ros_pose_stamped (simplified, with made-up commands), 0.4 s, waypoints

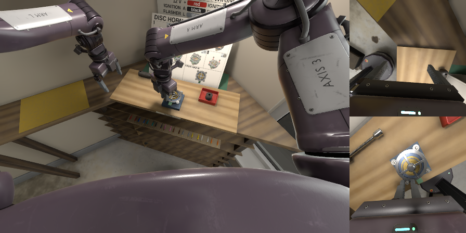R 532 5 79, 0 0 -100, -76 -65 0, 15. L 625 248 114, 0 0 -100, 92 -40 0, 110. Base. Camera 124 -4 590, 50 -5 -86, -9 -100 0
right_pose: {position: {x: 0.5315, y: 0.0046, z: 0.0785}, orientation: {x: 0.908, y: -0.418, z: 0.001, w: 0.000}}
right_gripper: {position: 0.0150}
left_pose: {position: {x: 0.6252, y: 0.2481, z: 0.1139}, orientation: {x: 0.837, y: 0.548, z: 0.001, w: 0.001}}
left_gripper: {position: 0.1100}
base: {forward: 0.0000, left: 0.0000, turn_left: 0.000}

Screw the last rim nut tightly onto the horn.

right_pose: {position: {x: 0.5315, y: 0.0044, z: 0.0785}, orientation: {x: 1.000, y: -0.002, z: -0.001, w: -0.001}}
left_pose: {position: {x: 0.6246, y: 0.2480, z: 0.1135}, orientation: {x: 0.839, y: 0.544, z: 0.000, w: 0.001}}
base: {forward: 0.0001, left: 0.0003, turn_left: 0.000}
